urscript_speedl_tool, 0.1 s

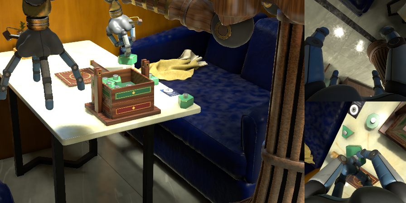R -107 719 2279, 24 97 9, -91 26 -32, 0, tips 0 12 158, 18 0 178, 0 -25 113, -18 0 178. L -301 538 1337, 0 100 0, -35 1 94, 195, tips 0 110 179, 110 0 179, 0 -110 179, -110 0 179. Base. Camera 895, 1 39 92, 100 -2 0

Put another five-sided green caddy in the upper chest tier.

speedl(in_tool([0.214, 0.110, -0.184, -0.01, -0.32, -1.14]), a=5) # right
rq_move(255) # right
set_thumb([0.000, 0.000, 0.000]) # right
set_index([0.000, 0.000, 0.000]) # right
set_middle([0.000, 0.000, 0.000]) # right
set_ring([0.000, 0.000, 0.000]) # right
speedl(in_tool([0.000, 0.000, 0.000, 0.00, 0.00, 0.00]), a=5) # left
rq_move(0) # left
set_thumb([0.000, 0.000, 0.000]) # left
set_index([0.000, 0.000, 0.000]) # left
set_middle([0.000, 0.000, 0.000]) # left
set_ring([0.000, 0.000, 0.000]) # left
set_base([0.000, 0.000, 0.00])
